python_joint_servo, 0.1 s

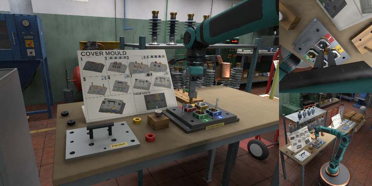R joints 21 -13 117 0 76 114, 485 -165 98, 0 -1 -100, 71 -71 0, 13. Base. Camera 81 434 315, 75 -60 -30, -62 -78 1
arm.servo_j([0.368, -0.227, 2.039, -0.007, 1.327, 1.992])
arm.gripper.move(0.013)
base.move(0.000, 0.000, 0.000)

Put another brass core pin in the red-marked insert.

arm.servo_j([0.347, -0.228, 2.074, -0.002, 1.294, 2.011])
arm.gripper.move(0.000)
